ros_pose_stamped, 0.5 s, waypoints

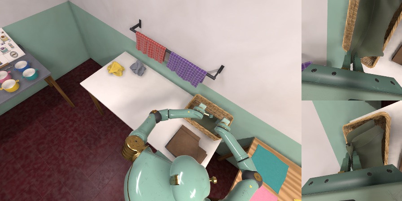R 660 -95 267, 71 0 -70, -70 0 -71, 8. L 657 87 263, 70 1 -71, -71 0 -70, 8. Base. Camera -61 89 1288, 42 29 -86, 64 -77 6
right_pose: {position: {x: 0.6602, y: -0.0953, z: 0.2668}, orientation: {x: -0.653, y: 0.652, z: -0.274, w: 0.272}}
right_gripper: {position: 0.0082}
left_pose: {position: {x: 0.6570, y: 0.0871, z: 0.2626}, orientation: {x: -0.655, y: 0.654, z: -0.265, w: 0.271}}
left_gripper: {position: 0.0080}
base: {forward: 0.0000, left: 0.0000, turn_left: 0.000}

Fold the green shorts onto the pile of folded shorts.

right_pose: {position: {x: 0.6604, y: -0.0956, z: 0.2676}, orientation: {x: -0.652, y: 0.652, z: -0.275, w: 0.272}}
right_gripper: {position: 0.0047}
left_pose: {position: {x: 0.6569, y: 0.0871, z: 0.2630}, orientation: {x: -0.655, y: 0.653, z: -0.266, w: 0.272}}
left_gripper: {position: 0.0040}
base: {forward: 0.0000, left: -0.0001, turn_left: 0.000}
